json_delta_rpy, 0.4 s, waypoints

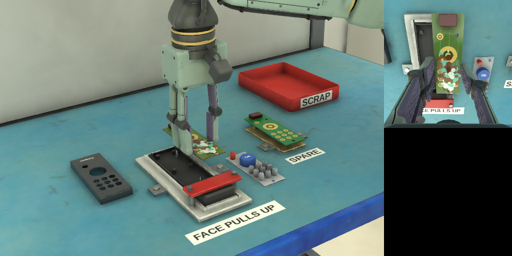R 697 195 944, 0 0 -100, -8 -100 0, 41. Camera 65 623 1319, 75 -50 -43, -57 -82 -5

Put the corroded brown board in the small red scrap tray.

{"arm": {"position": {"x": 56.6, "y": -138.0, "z": 1.4}, "rotation": {"roll": -0.1, "pitch": 0.0, "yaw": -0.1}, "grip": 0.30}}
